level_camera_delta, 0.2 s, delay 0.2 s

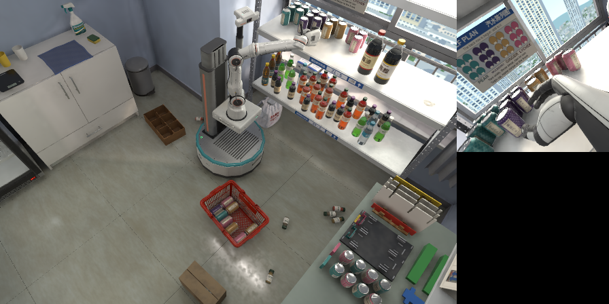R 568 1156 1911, -7 34 94, 100 0 8, 52, tips 21 29 176, 34 103 178, 9 103 178, -14 57 94, -31 55 85. Base. Camera 2333, 0 81 59, 100 -1 0

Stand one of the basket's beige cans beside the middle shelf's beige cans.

R444472435500499500500t500500500r499500500l501500500 B500500500
